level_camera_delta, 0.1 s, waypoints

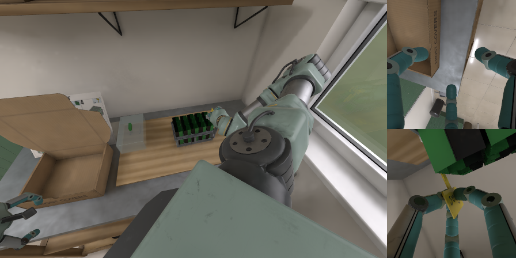R 114 521 582, -11 47 88, -62 -72 31, 0, tips 0 -5 147, 10 6 145, -6 5 147. L -474 470 76, -16 95 28, 72 31 -63, 75, tips 0 46 147, 39 -23 147, -39 -23 147. Base. Head -57 48. Camera 687, 0 74 67, 100 0 0

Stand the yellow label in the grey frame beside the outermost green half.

R502507500500500501499t500507497i495497498m510493494 L500500500500500500499t500500500i500500500m500499499 B500500500 E500500
